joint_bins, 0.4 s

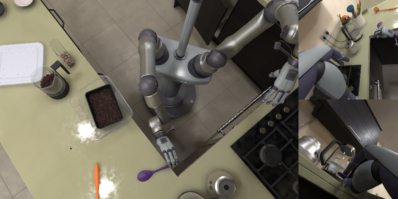R joints -25 70 99 -17 -85 -12, 653 148 9, 74 60 -30, 23 19 95, 3, tips 17 41 137, 23 61 138, 5 61 138, -13 61 134. L joints -11 -27 91 -23 81 1, 235 413 333, 0 0 -100, -100 0 0, 106, tips 17 12 136, 28 -115 137, 5 -116 138, -18 -116 134. Camera 676 12 1228, -25 -8 -96, -31 95 0

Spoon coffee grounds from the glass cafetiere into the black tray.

128 127 129 128 129 128 0 128 128 128 128 128 128 128 128 128 128 127 127 128 128 128 128 128 128 255 128 128 128 128 128 128 128 128 128 128 128 128
